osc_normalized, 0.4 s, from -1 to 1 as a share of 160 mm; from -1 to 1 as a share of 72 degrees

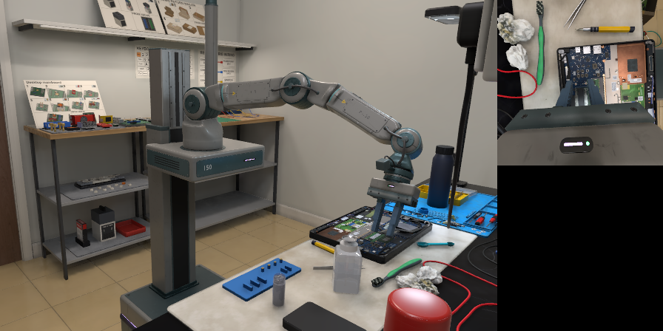R 763 11 50, 2 -41 -91, -100 -2 -1, 28. Base. Camera 1150 -848 409, -69 69 -23, 70 71 2

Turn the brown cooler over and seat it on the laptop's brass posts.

[0.003, -0.011, -0.089, -0.038, 0.001, 0.000, 0.58, 0.000, 0.000, 0.000]
